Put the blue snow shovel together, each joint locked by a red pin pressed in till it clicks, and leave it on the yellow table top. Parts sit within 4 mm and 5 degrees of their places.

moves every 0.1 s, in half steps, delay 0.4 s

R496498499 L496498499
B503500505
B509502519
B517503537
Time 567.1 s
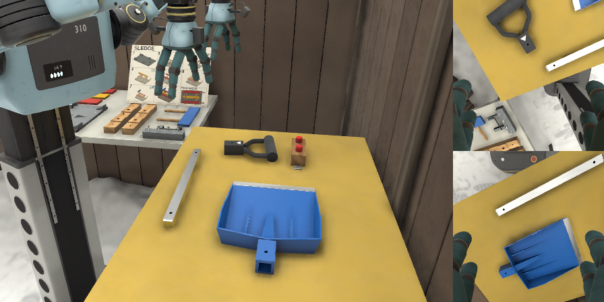C527 R478558455500600500555500583112t519434631i519566631m481566631r481434631e422515405 L498557530500600500445500417112t519566631i519434631m481434631r481566631e456515593

R504502501 B523505551
B527506559
B528506560
B526505555
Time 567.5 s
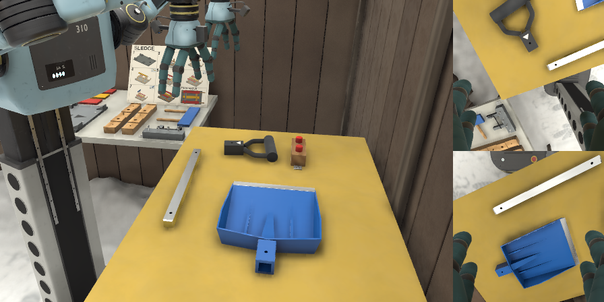C527 R483558459500600500550500586112t519434631i519566631m481566631r481434631e431515406 L498556535500600500450500414112t519566631i519434631m481434631r481566631e455515596

B520504544
B512502527
hold
hold
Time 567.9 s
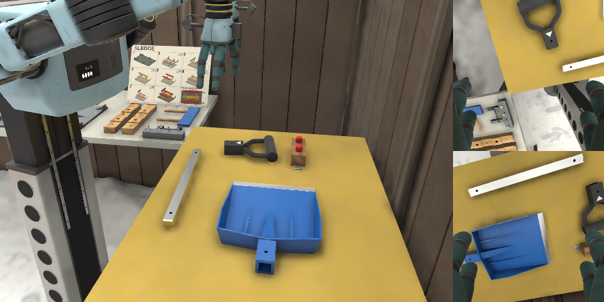C527 R501559474499600500534500594112t519434631i519566631m481566631r481434631e457515411 L502557551499600500466500406112t519566631i519434631m481434631r481566631e447515603

hold
hold
hold
hold
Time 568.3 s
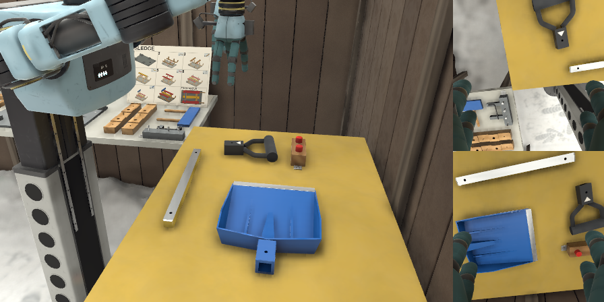C527 R504558478500600500530500595112t519434631i519566631m481566631r481434631e464515413 L501556556500600500470500405112t519566631i519434631m481434631r481566631e444514604

hold
hold
R498510481500490500500t500502500i500498500m500498500r500502500 Lt500498500i500502500m500502500r500497500
R504524464500478500500t500512500i500488500m500488500r500512500 Lt500488500i500512500m500512500r500488500
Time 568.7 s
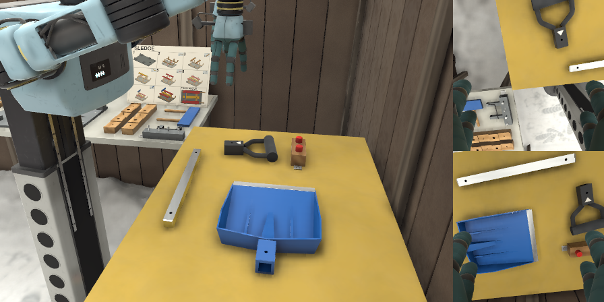C527 R504559478500600500530500595112t519434631i519566631m481566631r481434631e464515414 L502557556500600500470500405112t519566631i519434631m481434631r481566631e444515604

R512542439500464500500 Lt500488500i500512500m500512500r500488500
R518554418500452500500t500511500i500489500m500489500r500511500 Lt500489500i500511500m500511500r500489500
R519566402500442500500t500511499i500490499m500490499r500510499 Lt500489500i500511500m500511500r500489500
R519572394500434500500t500511500i500489500m500489500r500511500 Lt500489500i500511500m500511500r500489500
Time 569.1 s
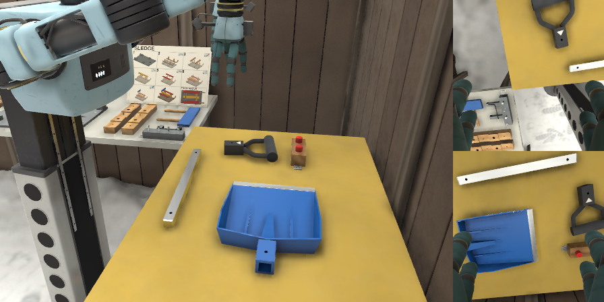C527 R504560476500600500524500597108t519438632i519563632m481563632r481437632e464516411 L501557556500600500470500405109t519562631i519437631m481437631r481562631e444515604

R520574390500432500500t500511500i500489500m500489500r500511500e476542430 Lt500489500i500511500m500511500r500489500
R522574390498432500500t500505500i500495500m500495500r500505500e474538438 Lt500489500i500511500m500511500r500489500
R522574390498432500500t500504500i500496500m500496500r500504500e471540442 Lt500490500i500511500m500511500r500489500
R522574390498432500500i500496500m500496500r500504500e473538450 Lt500496500i500509500m500509500r500495500
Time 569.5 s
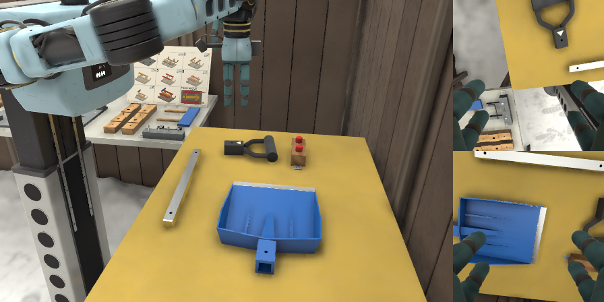C527 R508571460500600501491499600079t519453631i519549631m481549631r481451631e461524399 L502557555500600500470500405079t519547631i519451631m481451632r481548631e444515604

R522574390500432498500t500508499i500488499m500488499r500512499e472536454 Lt500496500i500505500m500505500r500495500
R523574388500432498500t500501500i500497500m500497500r500503500 Lt500497499i500503499m500503499r500496499
R523576388500432498500t500509499i500487498m500487498r500513498 Lt500488498i500515497m500515497r500483497
R523576388499432498500t500497500i500503500m500503500r500497500 Lt500496499i500507499m500507499r500494499
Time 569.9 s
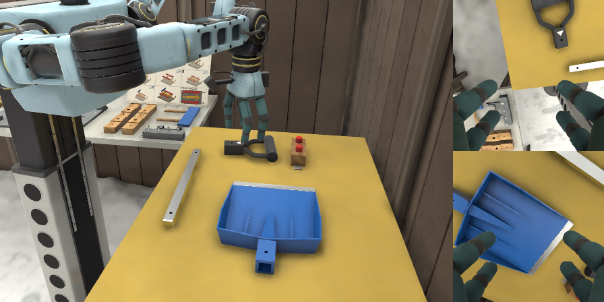C527 R512585440499600500451499587066t519460631i519542631m481542631r481458631e456531388 L502557555500600500470500405056t519535631i519464632m481464632r481537632e444515604

R522576390498432500500 Lt500502500i500499500m500499500r500501500
R522574392498432500500 Lt500506501
R519574402499438498500 Lr500505501
R516572415499446498500
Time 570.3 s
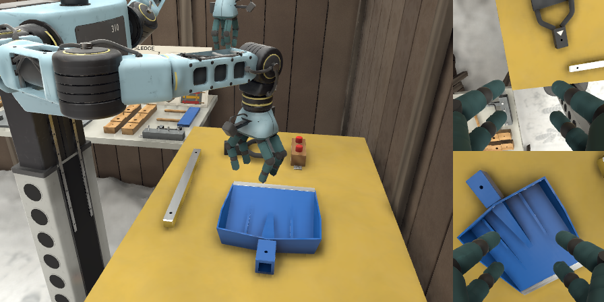C527 R517598421500600501420499560050t519466631i519533631m481533631r481467631e451538381 L502557555500600500470500405038t519527630i519473630m481473630r481527630e444515604

R511566445499464498500e499524504
R505554472e502518507
R502534492
hold
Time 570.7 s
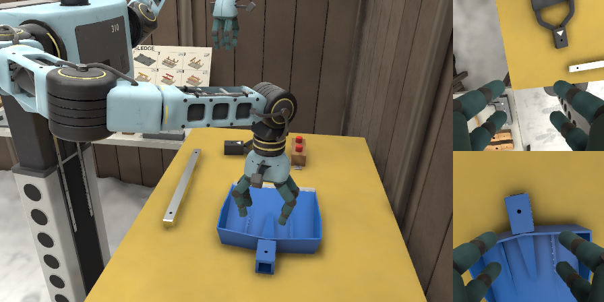C527 R521612403499600501403499525061t519461631i519539631m481539631r481461631e449544379 L502557555500600500470500405049t519533631i519468631m481468631r481532631e444515604

hold
hold
hold
hold
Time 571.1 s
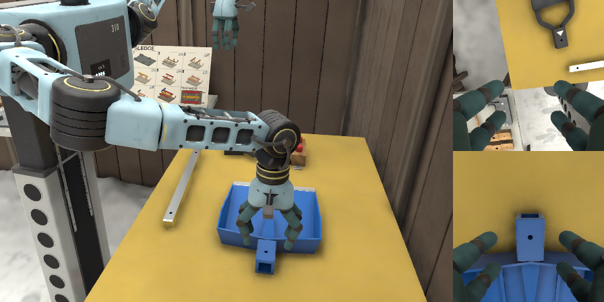C527 R522619399500600500402500518061t519461631i519539631m481539631r481461631e450547380 L502557555500600500470500405049t519533631i519468631m481468631r481533631e444515604

R496498499 L496498499
L494498499
hold
R496498499
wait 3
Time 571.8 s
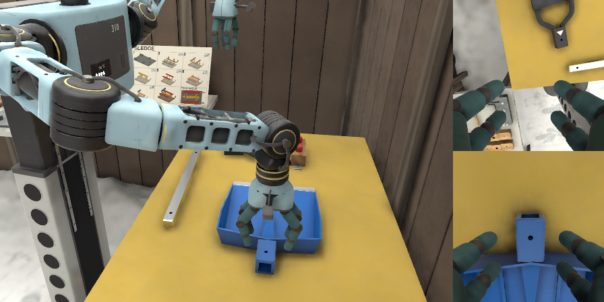C527 R522619399500600500402500518061t519461631i519539631m481539631r481461631e449547380 L501556555500600500470500405049t519533631i519468631m481468631r481533631e444515604

L499502498500498500500
L501510494496490501500e512512503
L505524489493478502500e519528507
L509538480488466505500e531544509
L514552468486456509500e543558508
L516566452485446513500e554568505
L516576434484438515500e566580497
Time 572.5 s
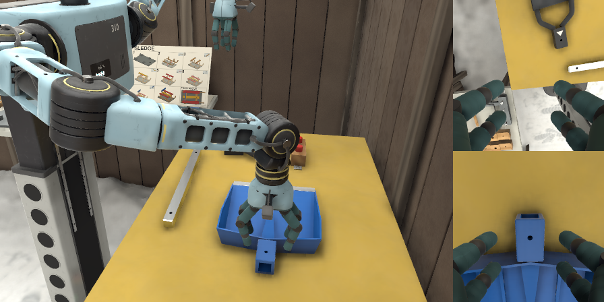C527 R522619399500600500402500518061t519461631i519539631m481539631r481461631e449547380 L502558555499600499474499404049t519533631i519468631m481468631r481533631e445516605

L513584413487432520500
L506586390491428522500
L496588371494428525500e601590456
L483586356500428527500e603582440
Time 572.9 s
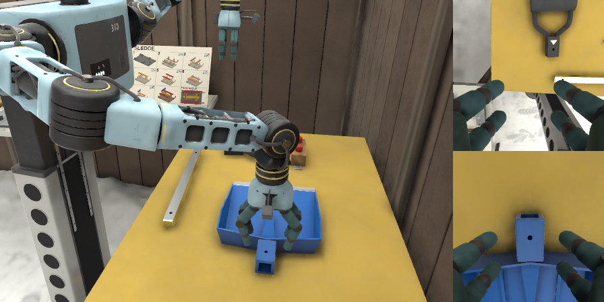C527 R522619399500600500402500518061t519461631i519539631m481539631r481461631e449547380 L504568548495599489502489401049t519533631i519468631m481468631r481533631e454528606

L467582344506430526500e607568421
L452576340513432524500e607556406
L436570345519436517500e602542393
L426562355522440511500e593528385
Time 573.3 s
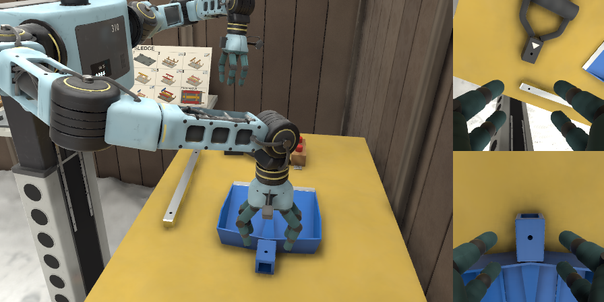C527 R522619399500600500402500518061t519461631i519539631m481539631r481461631e449547380 L506583529487597480546488412049t519533631i519468631m481468631r481533631e471544599

L420558372524444504500e583514378
L417556392523448497500e570500381
L420552413523452491500e557490382
L427548435520458486500e543486391
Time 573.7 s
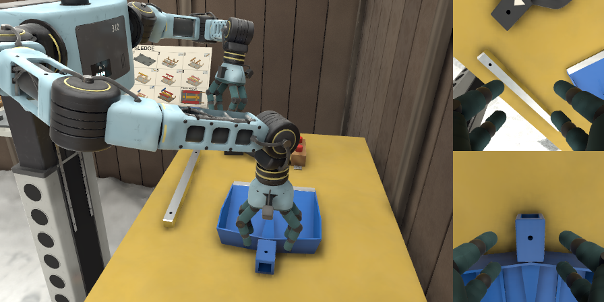C527 R522619399500600500402500518061t519461631i519539631m481539631r481461631e449547380 L497597501481597482578504437049t519533631i519468631m481468631r481533631e489552581

L437544452516462485500e531484405
L448538467514468485500e522484417
L460532480510474486500e514482431
L472524489507482487500e510484451
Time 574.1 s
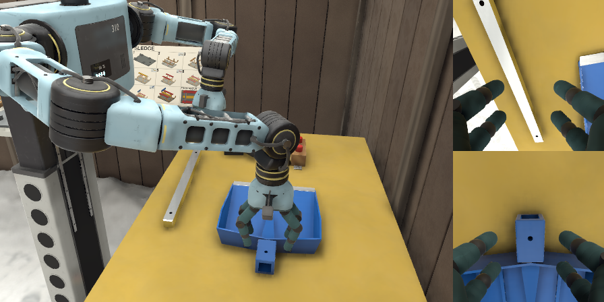C527 R522619399500600500402500518061t519461631i519539631m481539631r481461631e449547380 L483607482487599492593509465049t519533631i519468631m481468631r481533631e500552560

L482514496504488493500e505488470
L490506498501494496500
hold
hold
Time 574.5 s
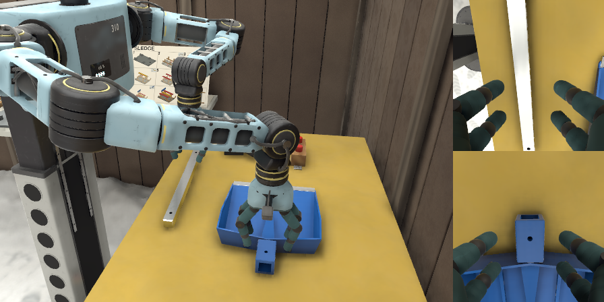C527 R522619399500600500402500518061t519461631i519539631m481539631r481461631e449547380 L475614476497600499599503484049t519533631i519468631m481468631r481533631e503549547

hold
R498498501
hold
L499500504
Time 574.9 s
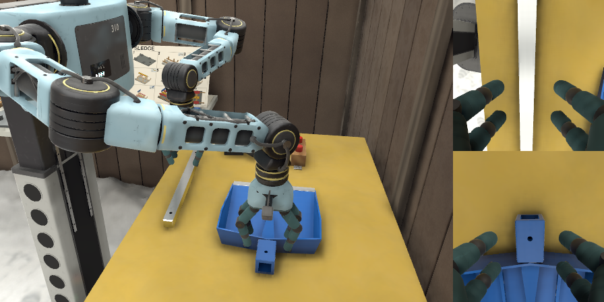C527 R522619399500600500402500518061t519461631i519539631m481539631r481461631e449547380 L474616476500600500599500488049t519533631i519468631m481468631r481533631e504548545

hold
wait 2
R497514503t500504500i500496500m500496500r500504500 L499514504t500496500i500503500m500503500r500496500
R495530505t500505500i500493500m500493500r500507500 L499530504t500495500i500505500m500505500r500495500
R495544505t500518498i500473495m500473495r500527495 L499546506t500495500
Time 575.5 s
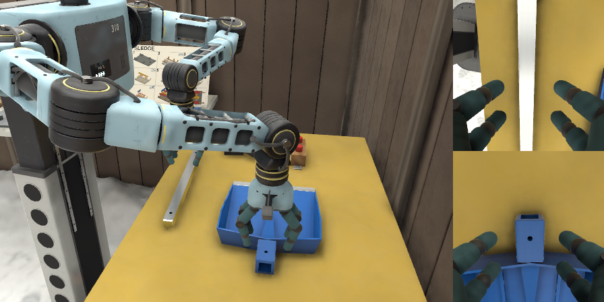C527 R522619399500600500402500518061t519461631i519539631m481539631r481461631e449547380 L474616476500600500599500488049t519533631i519468631m481468631r481533631e504548545

R497548505t500506500i500491499m500491499r500509499 L497552505t500491498i500514497m500514497r500486497
R497546503t500498500i500503500m500503500r500497500 L497554505t500499500i500501500m500501500r500498500
R498538501t500493501i500512502m500512502r500488502 L497552503r500501500
R498532501i500511502m500511502r500489502 L500548502t500503501
Ri500504501m500504501r500495501 L500540502
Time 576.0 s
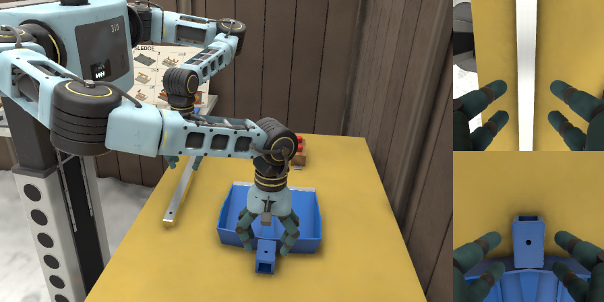C527 R521625400500600500402500518037t519472630i519525630m481525630r481475630e450550381 L474621477500600500599500488040t519528631i519472631m481472631r481528631e503552545

R498502501i500501500m500501500r500499500 L498524501
hold
R498498501
hold
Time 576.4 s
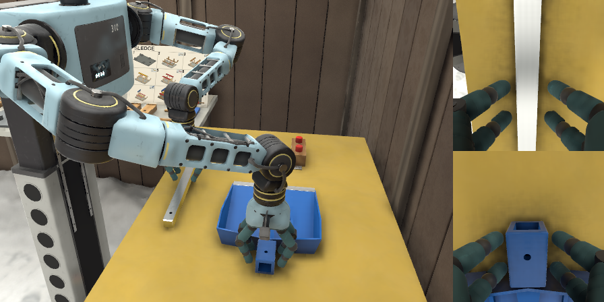C527 R521631400500600500402500518051t519467631i519534631m481534631r481466631e450553382 L474631477500600500599500488038t519527631i519473631m481473631r481527631e502556545

hold
hold
hold
Rt500512500i500488500m500488500r500512500 Lt500488500i500511500m500511500r500489500
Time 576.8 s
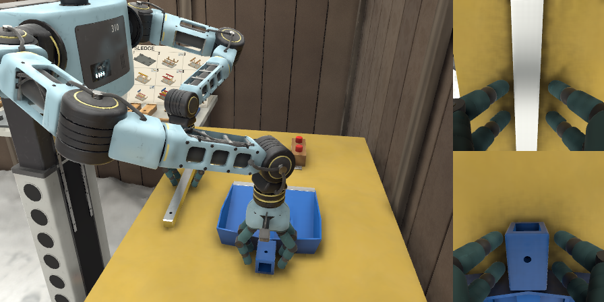C527 R521631400500600500402500518051t519467631i519534631m481534631r481466631e450553382 L473633477500600500599500488039t519527631i519473631m481473631r481527631e502557545

hold
Rt500511500i500488500m500488500r500512500 Lt500489500i500511500m500511500r500488500
Rt500508497i500487496m500487496r500513496 Lt500496498i500506498m500506498r500494498
Rt500521491i500467485m500467485r500531486 Lt500484492i500525488m500525488r500476488
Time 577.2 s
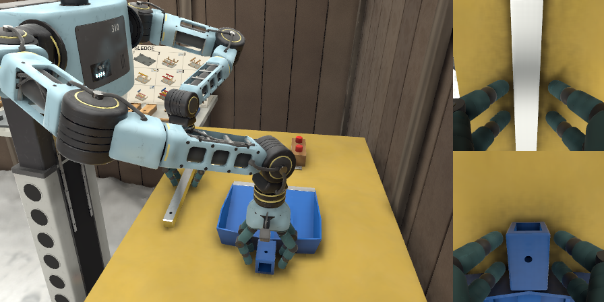C527 R521632400500600500402500518050t519467631i519533631m481533631r481466631e450553382 L473633477500600500599500488038t519527631i519473631m481473631r481527631e502557545

Rt500533483i500452469m500452469r500546470 Lt500473483i500540473m500540473r500461473
R498486501t500534482i500452467m500452467r500547468 L499488504t500469481i500544467m500544467r500457467
R498468501t500534481i500451465m500451465r500548466 L501470506t500469481i500545465m500545465r500457466
R493450504500510500500 L512464528500498500500i500546464m500545464r500457466
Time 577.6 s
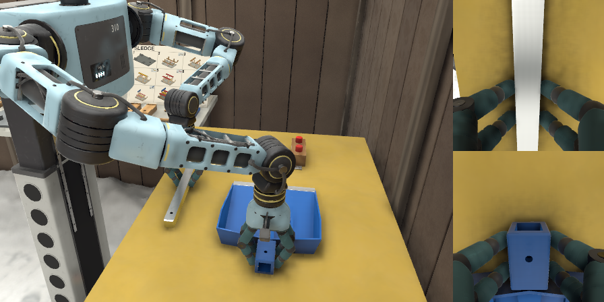C527 R521632400500600500402500518032t519476631i519524631m481525631r481476631e450553382 L474633477500600500599500488019t519517630i519482631m481482631r481517630e502557545

R485442513500526500500t500533482e490468483 L529476558
R474450521500546498500 L544492584e489470598
R466466529502562499500 L550502598e479470606
R462484532502572500500 L543506576
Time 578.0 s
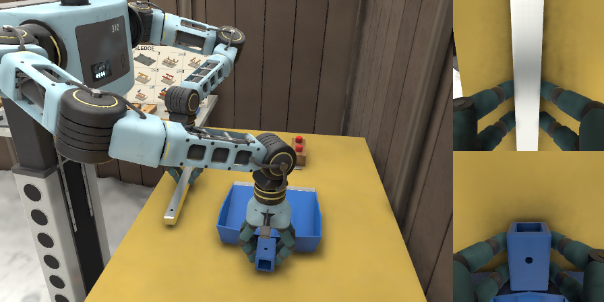C527 R521628400500600500402500519030t519477630i519524631m481524631r481477631e450551381 L474629478500600500599500488017t519515629i519482630m481483630r481516630e502555547

R462494532504576501500 L529510532
R462498530504578499500 L515512497
R460498528504578499500 L505508487
R460498530502578499500
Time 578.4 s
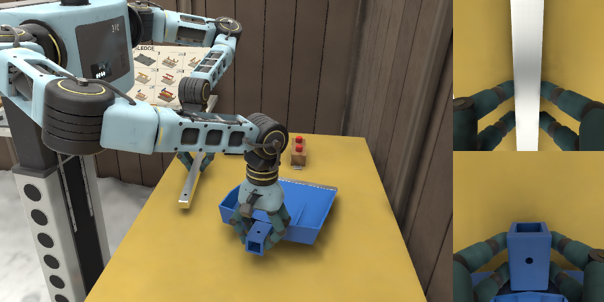C527 R516621404500600499414501551030t519477629i519524631m481524631r481477631e447547378 L483629493500600499599500489017t519515629i519482630m481483630r481516630e499550564

R460496531502578499500 L498498500500498498500
R459494533502578499500e486496488
R461496534502578499500 L498498501
R462496532502576499500
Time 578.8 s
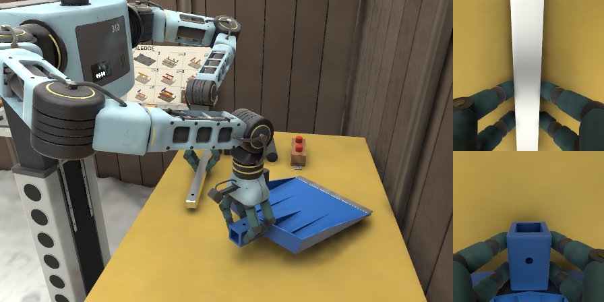C527 R510622409500600499447500585030t519477629i519524631m481524631r481477631e444547375 L485631492500600500599500488017t519515629i519482630m481483630r481516630e499551563

R462498530502576499500
R460496530500578498500
R460496531500578498500
R461496534500578498500
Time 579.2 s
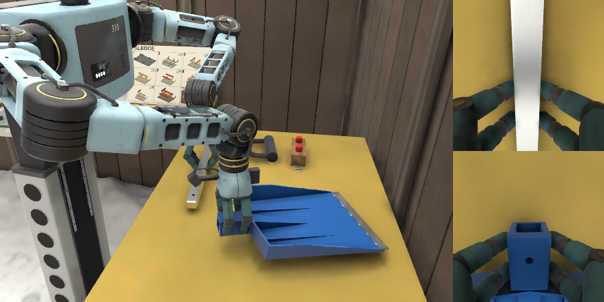C527 R503621415499600500492500600030t519477629i519524631m481524631r481477631e442547374 L485631493500600500599500489017t519515629i519482630m481483630r481516630e499551563

R462498532501578496500e493504496
R462498532499578498500e495502497
R460498531499576498500e495504497
R462496532499576498500e496508499
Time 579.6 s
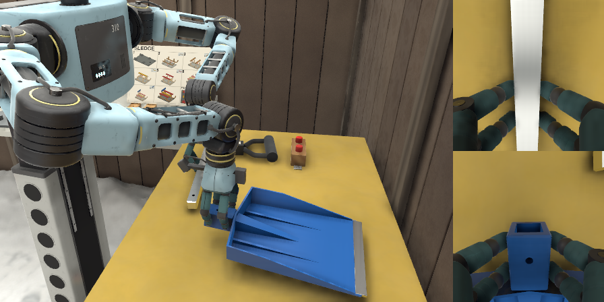C527 R496621420499600500539500592030t519477629i519524631m481524631r481477631e440549372 L485631493500600500599500489017t519515629i519482630m481483630r481516630e499551563

R460496531499578498500e496508499
R460496531499578498500e496508499
R460498530499578498500e498510501 Lt500470482i500546463m500545463
R462500530498576500500e500512502
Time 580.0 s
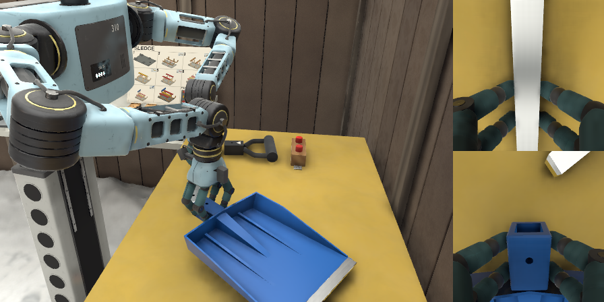C527 R490621426499600500577500564030t519477629i519524631m481524631r481477631e439550372 L485631493500600500599500489017t519515629i519482630m481483630r481516630e499551563

R464502530498574500500t500532484m500451464e501516504
R469514526498562500500e502520507
R477534519498544500500e504522509
R485546511498526500500
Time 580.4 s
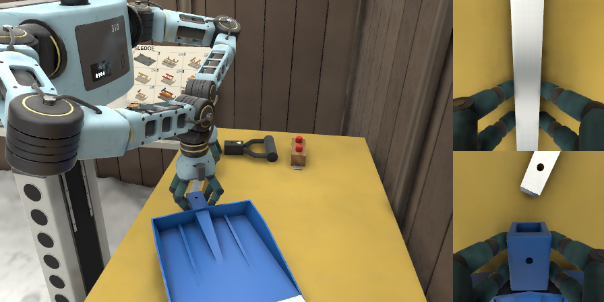C527 R483621431500600501598500521030t519477629i519524631m481524631r481477631e438551371 L485630493500600500599500489017t519515629i519483630m481483630r481516630e499551563

R493546504
R496534501
hold
hold
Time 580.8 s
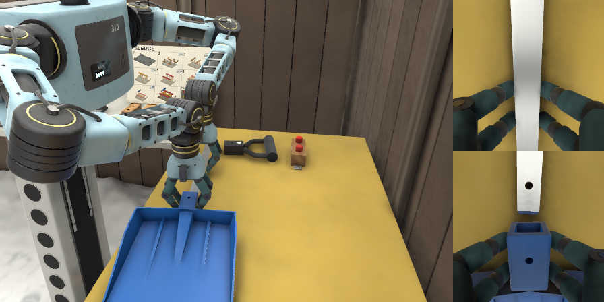C527 R479627435500600501600500490030t519477629i519524631m481524631r481477631e437555372 L485630493500600500599500489017t519515629i519483630m481483630r481516630e499550563

hold
hold
R500498502
R501500504
